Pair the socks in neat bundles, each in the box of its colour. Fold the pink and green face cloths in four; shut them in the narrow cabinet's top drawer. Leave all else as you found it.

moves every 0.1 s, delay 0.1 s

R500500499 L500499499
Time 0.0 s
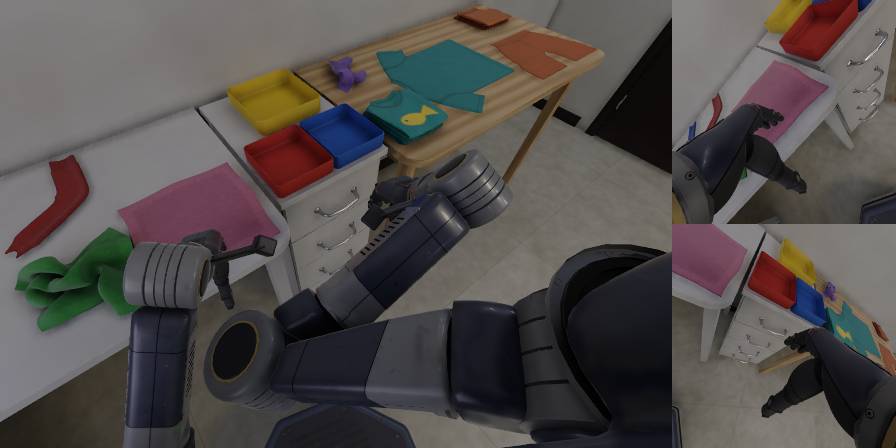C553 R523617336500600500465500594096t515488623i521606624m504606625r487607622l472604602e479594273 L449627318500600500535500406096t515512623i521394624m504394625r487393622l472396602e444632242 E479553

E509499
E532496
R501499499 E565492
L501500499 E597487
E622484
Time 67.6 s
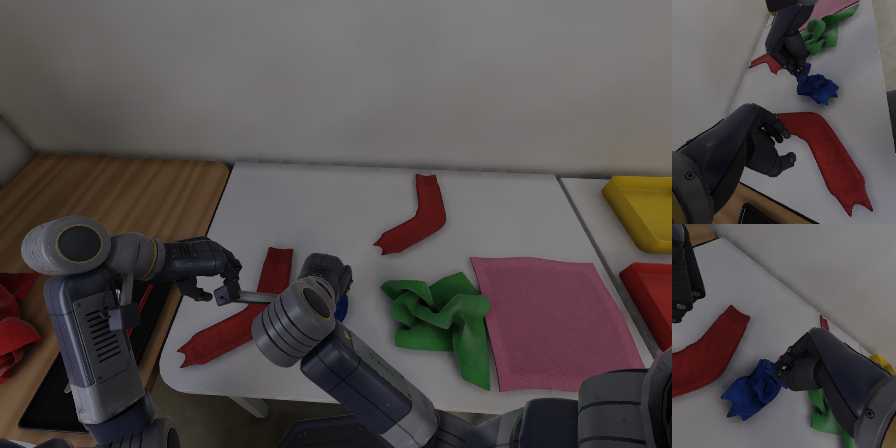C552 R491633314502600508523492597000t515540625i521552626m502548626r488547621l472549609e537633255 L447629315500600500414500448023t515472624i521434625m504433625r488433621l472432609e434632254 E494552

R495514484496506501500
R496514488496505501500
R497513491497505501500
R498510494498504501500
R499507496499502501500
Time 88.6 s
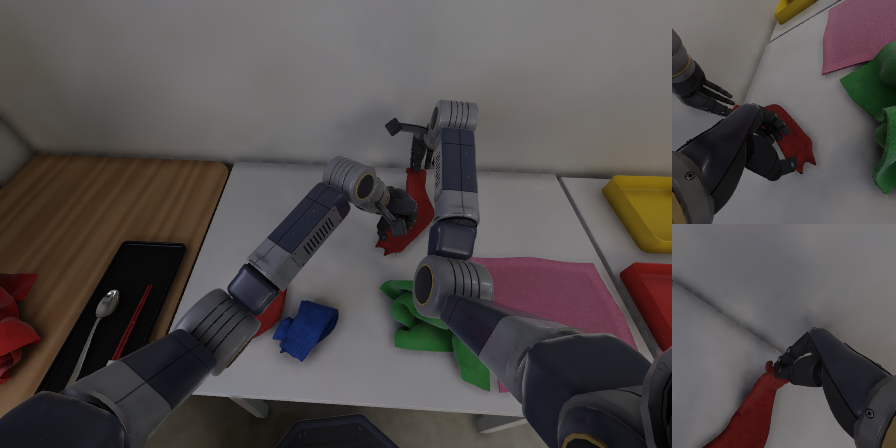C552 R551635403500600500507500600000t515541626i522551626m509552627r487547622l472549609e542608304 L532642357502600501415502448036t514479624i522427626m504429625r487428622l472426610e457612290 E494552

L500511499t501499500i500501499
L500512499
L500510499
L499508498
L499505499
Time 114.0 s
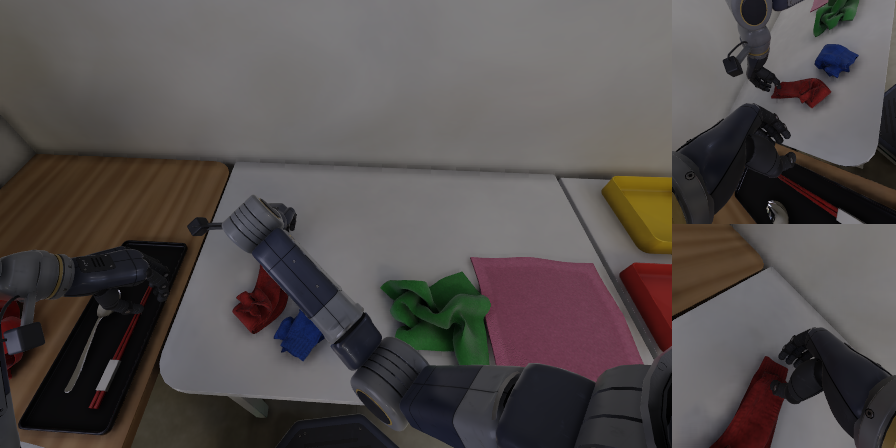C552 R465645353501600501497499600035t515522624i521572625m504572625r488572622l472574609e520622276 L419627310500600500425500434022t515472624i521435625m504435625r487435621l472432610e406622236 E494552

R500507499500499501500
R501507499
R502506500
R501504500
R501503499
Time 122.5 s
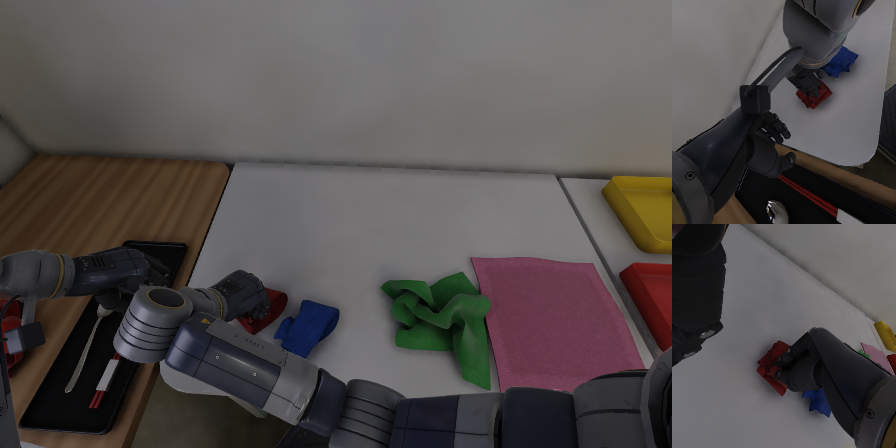C552 R456644313500600500547500588000t515539625i522552626m502548626r487547621l472549609e511622263 L419627310500600500425500434022t515472624i521435625m504435625r487435621l472432610e406622236 E494552

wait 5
R499501497
R498502495t504529486i497484493m503494496r500504501l500503501
R497502494t501508495i499501499m502507499r500511501l499512501
R497501494t501489500i501513500m501514500r500515501l500518500
R497501494t499484500i503514499m500518500r500517500l500514500
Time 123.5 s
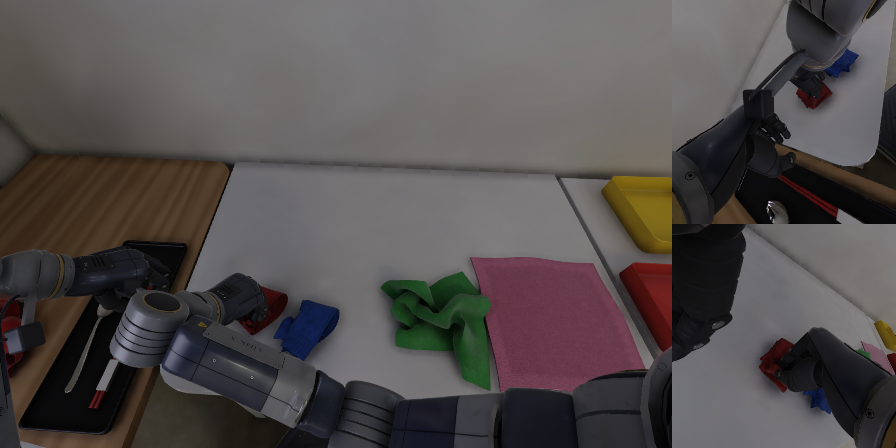C552 R455645312501600500547500588000t516540624i517555626m504550626r487551622l472553610e511621262 L419627310500600500425500434022t515472624i521435625m504435625r487435621l472432610e406622236 E494552

R497501494t499482501i502515498m500516499l501510499
R497500494t500492500i501511498m501513499l501506499
R497500494t500498500i501507499m501509500r500503500
R497500494i500500501
R497500494t500501500i500496501m500503501
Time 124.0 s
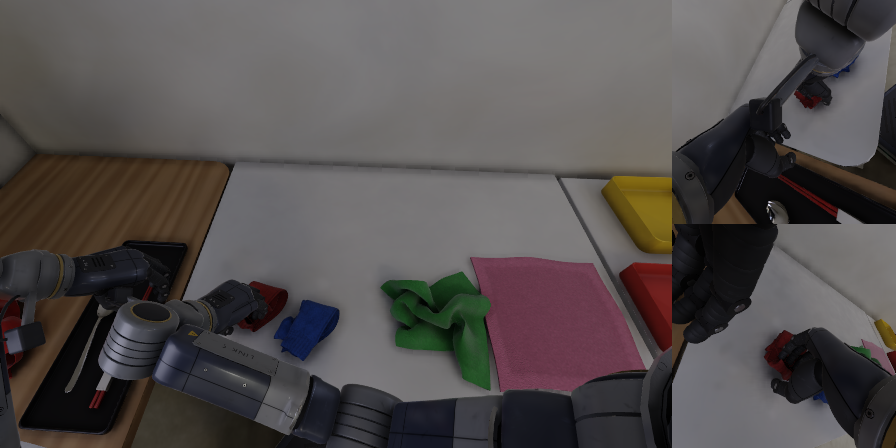C552 R452645308501600500547500588033t515524624i522573624m505572624r487569622l473571609e509621261 L419627310500600500425500434022t515472624i521435625m504435625r487435621l472432610e406622236 E494552

R497500493m500501501
R497500493m500499501
R498500496t500502500i499500500m500502500r500498500l500498500
Rt501511498i499496499m500499499
Rt500500501i500499500m499497500r500500499l500500501
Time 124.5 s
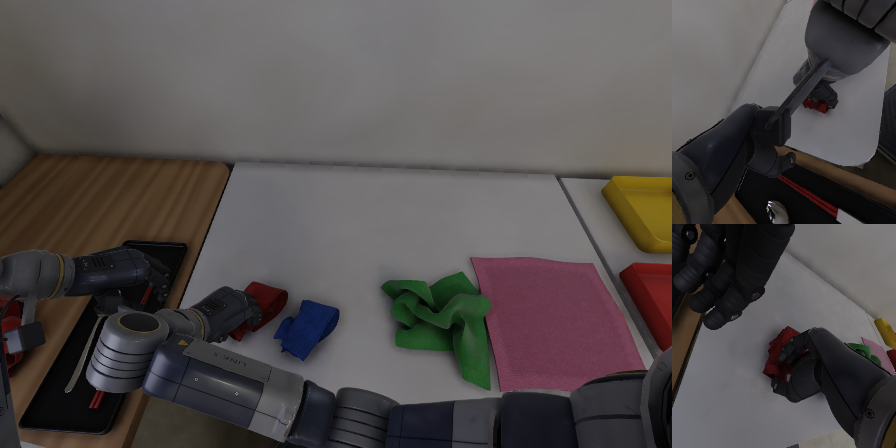C552 R450645306501600500547500588031t515525624i521569625m505574625r487569622l473571609e509620261 L419627310500600500425500434022t515472624i521435625m504435625r487435621l472432610e406622236 E494552

Rt500497501r500501500l500501500
Rm500496501
Rm500496500
R501495499
R501487499m500498500
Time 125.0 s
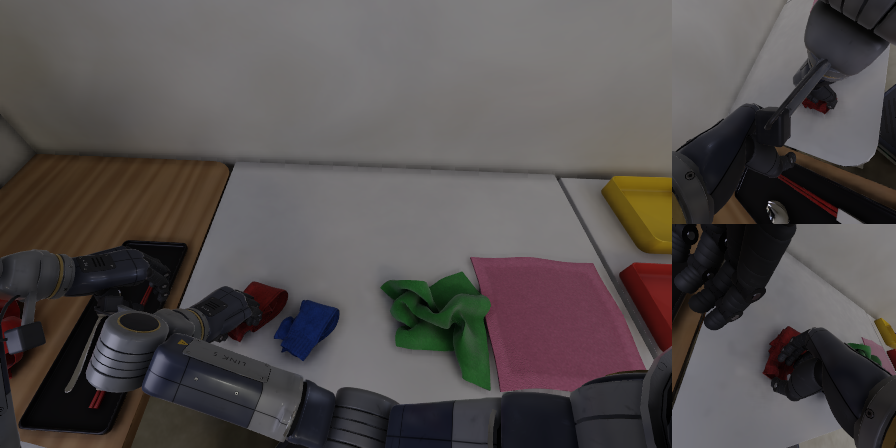C552 R450646306500600500547500588028t515526625i521568625m504569625r487569622l472571609e509620261 L419627310500600500425500434022t515472624i521435625m504435625r487435621l472432610e406622236 E494552

R501481500
R501479500m500501500
R501484499m500501500
R501493499
hold
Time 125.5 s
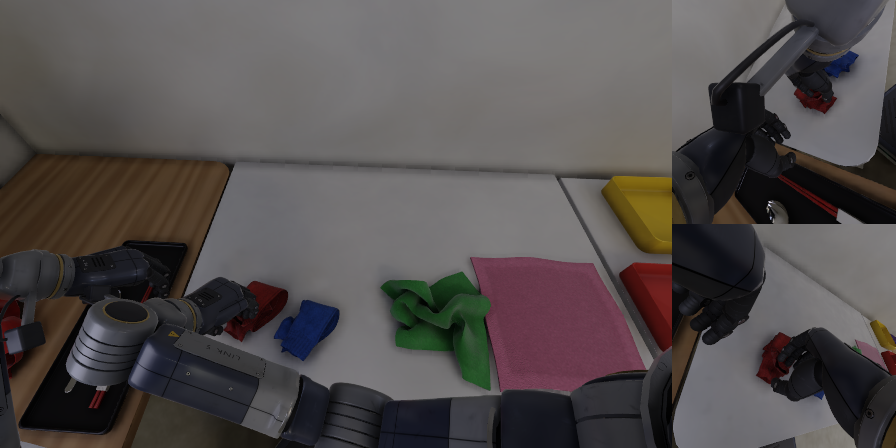C552 R451637306500600500547500588028t515525625i521568625m504568625r487569622l472571609e506618262 L419627310500600500425500434022t515472624i521435625m504435625r487435621l472432610e406622236 E494552

hold
hold
R508496500500497501500t500493500i500508500m500507500r500507500l500508500e504504495
R516492501500493501500t500484500i500516500m500516500r500515500l500515500e511509494
R524488502501489500500t500477499i500523500m500520500r500522500l500519499e517512497
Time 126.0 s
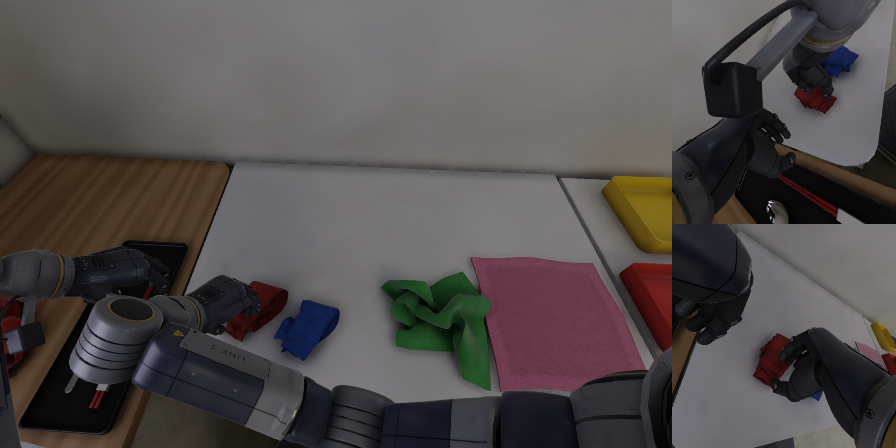C552 R453636306500600499544501590035t515522625i521572625m504572625r487573622l472575609e507619261 L419627310500600500425500434022t515472624i521435625m504435625r487435621l472432610e406622236 E494552

R529485503501487500500t500474499i500525500m500524500r501518500l500519496e521514499
R531485503500486500500t500481500m500521500r500519499l500515495
R531487503500485499500t500487499i500508500
R530490502500485499500i500503500r500509499
R529493502500485500500i500504500r500505500l500503499
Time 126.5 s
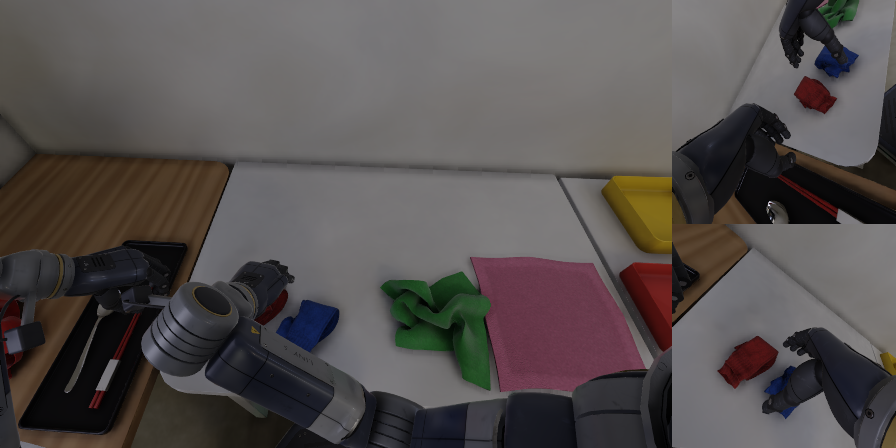C552 R468628308500600500519500598096t515491624i521601625m504603626r487601621l472600604e518626260 L419627310500600500425500434022t515472624i521435625m504435625r487435621l472432610e406622236 E494552

R528495502500485500500
R527498501500485500500r500501500l500502499
R526499501500485500500
R526499501500486500500
R526499501500486500500
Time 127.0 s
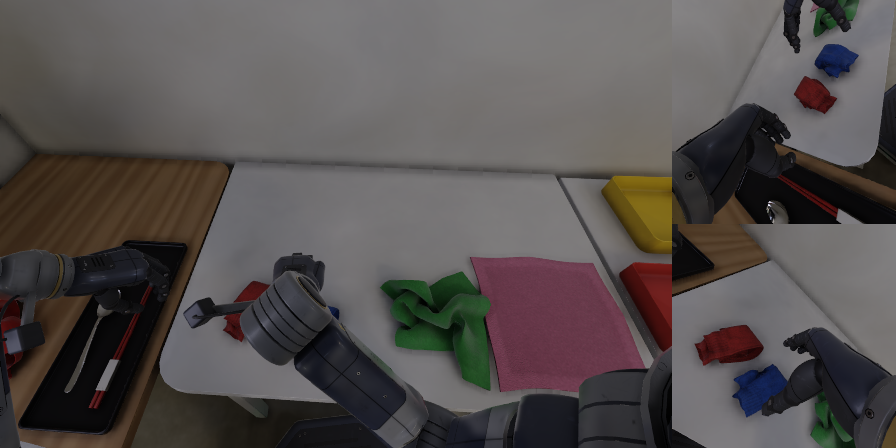C552 R483627309500600500490500599096t515490623i521602625m504604625r488605621l472603603e532631258 L419627310500600500425500434022t515472624i521435625m504435625r487435621l472432610e405622236 E494552

R526499501500485500500
R525499501500485499500
R525499501500485500500
R525500501500485500500
R524500500500485500500
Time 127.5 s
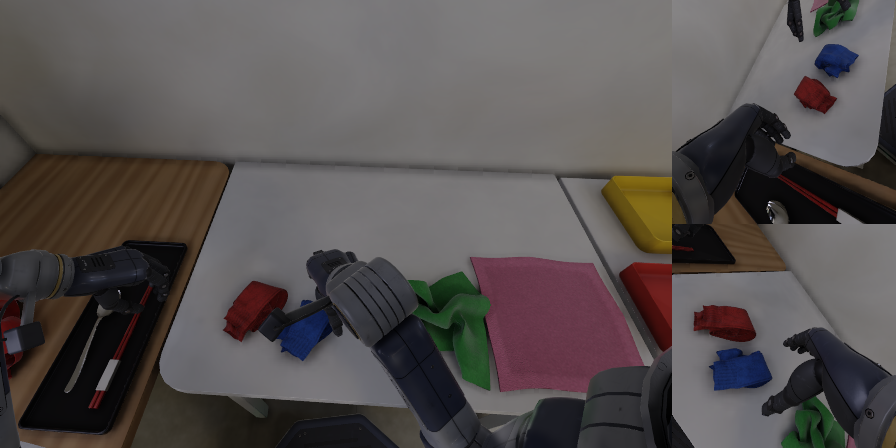C552 R496626310500600500462500592096t515490623i521602625m504604625r488605621l472603603e543634254 L419627310500600500425500434022t515472624i521435625m504435625r487435621l472432610e405622236 E494552

R523499500500486500500
R523499500500486500500
R523500500500485500500
R522500500500485500500
R521500500500485500500
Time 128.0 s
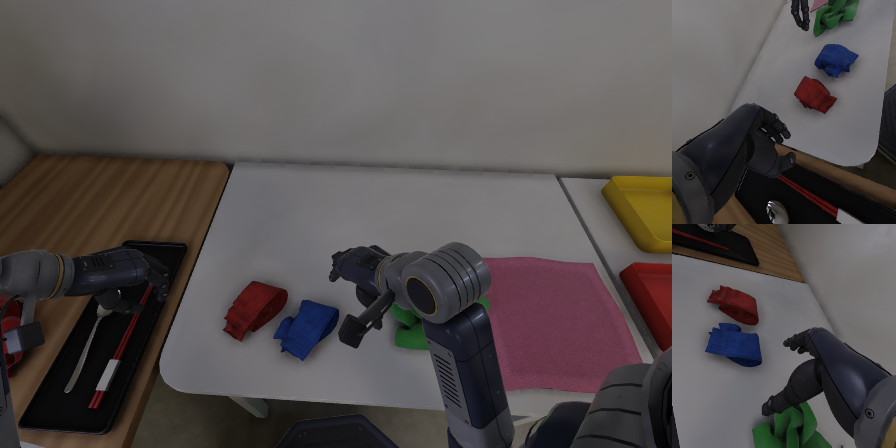C552 R509626311500600500437500578096t515490623i521602625m504604625r488605621l472603603e548634249 L419627310500600500425500434022t515472624i521435625m504435625r487435621l472432610e405622236 E494552

R520499499500485500500
R517499499500487500500
R514500499500489500500
R511500499500492500500
R508499499500495500500
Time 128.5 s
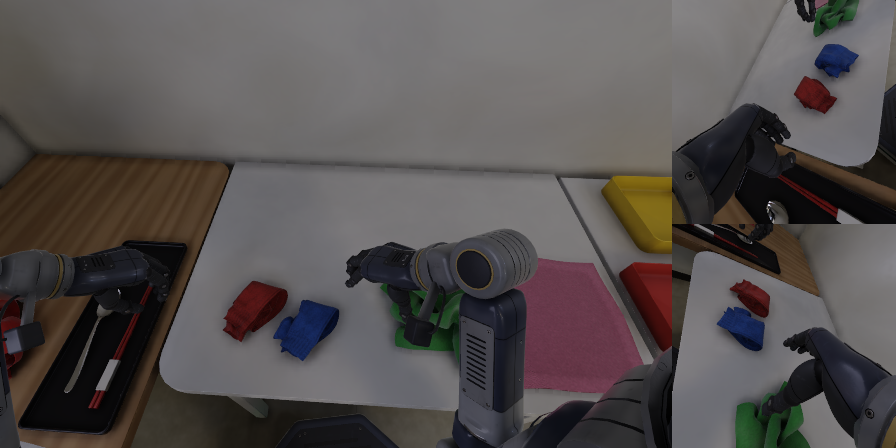C552 R518626310500600500420500560096t515490623i521602625m504604625r488605621l472603603e547634250 L419627310500600500425500434022t515472624i521435625m504435625r487435621l472432610e405622236 E494552

R505499499500497500500
R502500499
hold
hold
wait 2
L504500500500496500500t500510500i500490500m500490500r500490500l500490500
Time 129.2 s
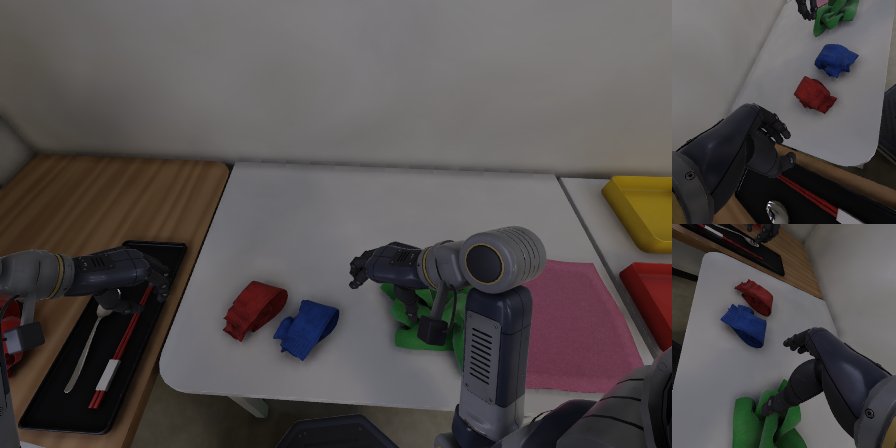C552 R519626310500600500418500557096t515490623i521602625m504604625r488605621l472603603e546634251 L419627310500600500425500434022t515472624i521435625m504435625r487435621l472432610e405622236 E494552

L508500501500492500500t500518500i500482500m500485500r500485500l500482500
L513499502500488500500t500524501i500476501m500479501r500479501l500477498
L515499502500485501500t500523500i500479500m500477500r500476500l500480495
L516500502500483501500t500516500i500485500m500482500
L516500502500483500500r500490499l501495498
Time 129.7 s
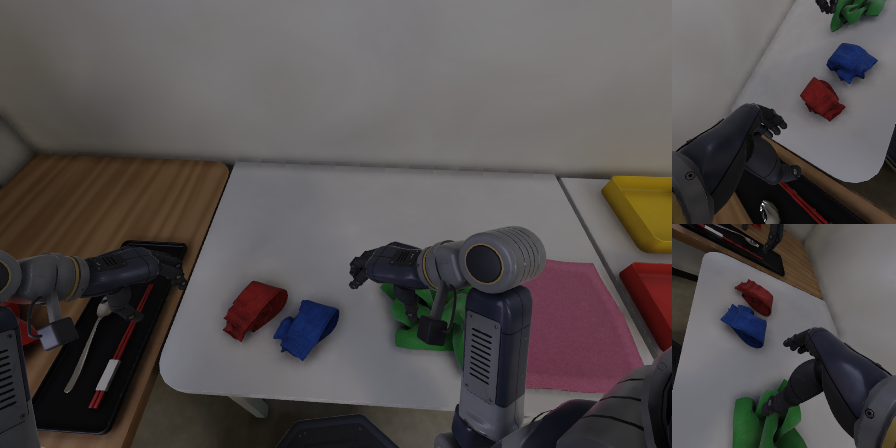C552 R519626310500600500418500557096t515490623i521602625m504604625r488605621l472603603e546634251 L424627311500600500437500422070t515496625i521410626m504412626r487411623l472406608e411626236 E494552

L515499502500483500500l500496498
L515499502500483500500
L515500502500483500500
L515500502500484500500
L515500502500484500500e515504500
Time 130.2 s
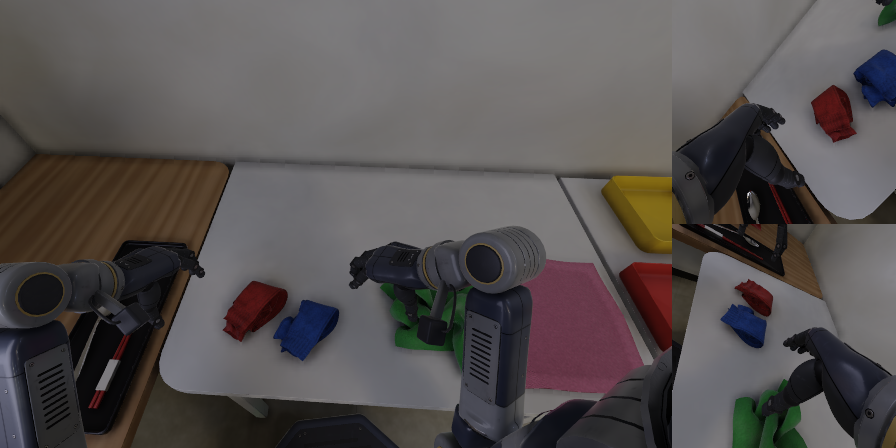C552 R519626310500600500418500557096t515490623i521602625m504604625r488605621l472603603e546634251 L432627313500600500466500406087t515505624i521402626m504402625r487401622l473404606e422630236 E494552

L514500502500483500500e514504501
L513500502500483501500e514504502
L514500501500483501500e511503503
L514500501500483500500e508502504
L513500501500483500500e502501506
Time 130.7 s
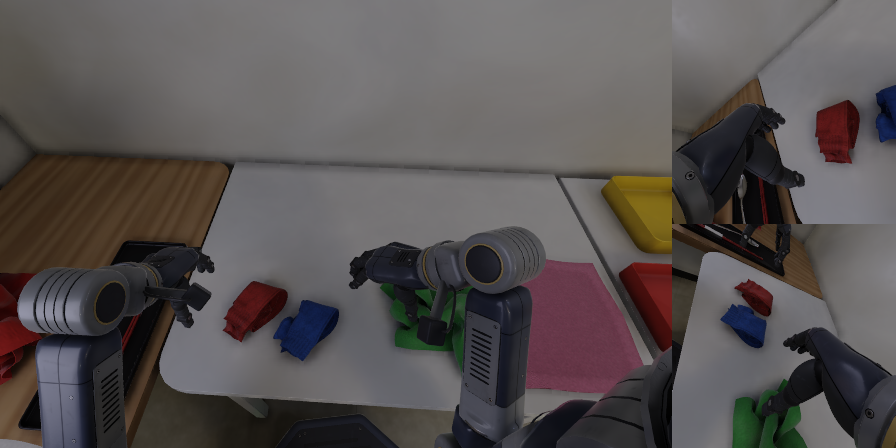C552 R519626310500600500418500557096t515490623i521602625m504604625r488605621l472603603e546634251 L440628314500600499498499400087t515505624i521402626m504402625r487401622l473404606e430633237 E494552

L512500501500483500500e497500509
L512500501500483500500e493499512
L512500501500483500500e490498516
L513501501500484501500e490497520
L512502501500483501500e491496523
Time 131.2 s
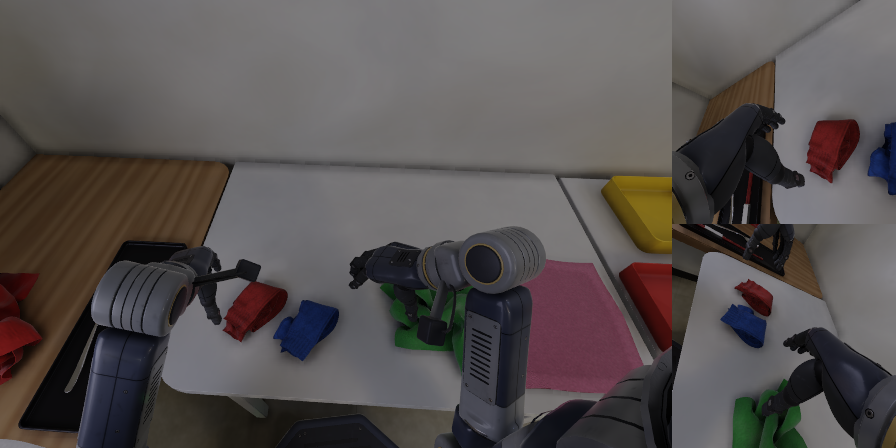C552 R519626310500600500418500557096t515490623i521602625m504604625r488605621l472603603e546634251 L447628315500600499531499405087t515505624i521402626m504402625r487401622l473404606e428632243 E494552

L512502501501483500500
L510503501501485500500
L510504501501487500500e517503508
L509505501501488500500e533508496
L508508499500489500500e533507491
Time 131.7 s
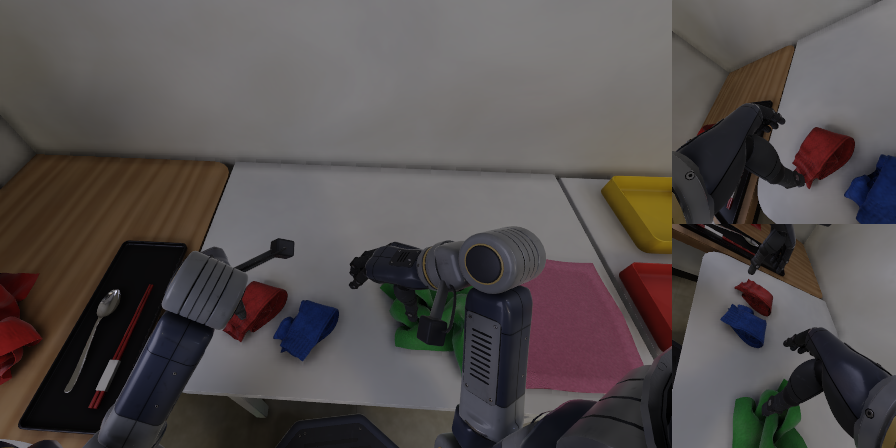C552 R519626310500600500418500557096t515490623i521602625m504604625r488605621l472603603e546634251 L453629316499600501557501418087t515505624i521402626m504402625r487401622l473404607e429631252 E494552

L508510499500489500500e527505492
L507510500500489500500e523503494
L507509500500489501500e520501495
L507509499501490501500e517501495
L506507499501492500500e514501496
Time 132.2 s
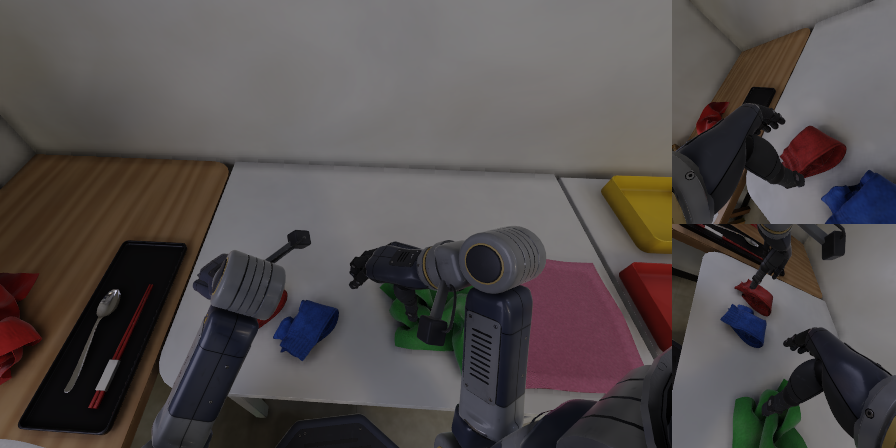C552 R519626310500600500418500557096t515490623i521602625m504604625r488605621l472603603e546634251 L456635316499600500574501433087t515505624i521402626m504402625r487401622l473404607e444634248 E494552

L504505499500494500500e510500498
L502502500500497500500e506499500
hold
hold
L500500499
